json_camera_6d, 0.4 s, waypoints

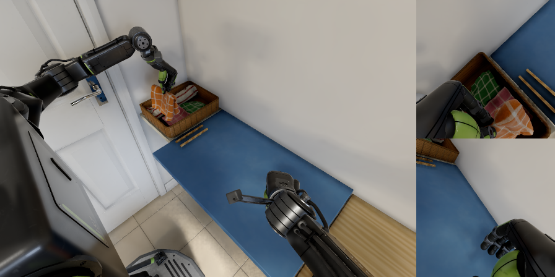R 172 162 573, 9 59 80, 27 -79 55, 42, tips 15 19 125, 21 76 126, 4 76 125, -12 76 121, -28 77 109. L -174 -202 863, -17 79 59, -79 25 -57, 0, tips 14 -35 125, 18 -50 125, 3 -51 125, -13 -47 121, -27 -49 109. Base. Camera 669, -4 -69 -72
{"right": {"position": [0.172, 0.162, 0.573], "rotation": [-0.960, -0.166, 0.228, 0.267, -0.791, 0.551], "gripper": 0.042, "thumb": [0.015, 0.019, 0.125], "index": [0.021, 0.076, 0.126], "middle": [0.004, 0.076, 0.125], "ring": [-0.012, 0.076, 0.121], "little": [-0.028, 0.077, 0.109]}, "left": {"position": [-0.174, -0.202, 0.863], "rotation": [0.593, 0.560, -0.579, -0.786, 0.247, -0.566], "gripper": 0.000, "thumb": [0.014, -0.035, 0.125], "index": [0.018, -0.050, 0.125], "middle": [0.003, -0.051, 0.125], "ring": [-0.013, -0.047, 0.121], "little": [-0.027, -0.049, 0.109]}, "base": [0.000, 0.000, 0.000]}

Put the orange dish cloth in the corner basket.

{"right": {"position": [0.172, 0.162, 0.573], "rotation": [-0.960, -0.166, 0.227, 0.267, -0.791, 0.550], "gripper": 0.042, "thumb": [0.015, 0.019, 0.125], "index": [0.021, 0.076, 0.126], "middle": [0.004, 0.076, 0.125], "ring": [-0.012, 0.075, 0.121], "little": [-0.028, 0.078, 0.109]}, "left": {"position": [-0.188, -0.181, 0.898], "rotation": [0.658, 0.524, -0.542, -0.713, 0.200, -0.672], "gripper": 0.000, "thumb": [0.017, -0.061, 0.115], "index": [0.019, -0.036, 0.120], "middle": [0.005, -0.045, 0.122], "ring": [-0.013, -0.048, 0.121], "little": [-0.027, -0.049, 0.109]}, "base": [0.000, 0.000, 0.000]}
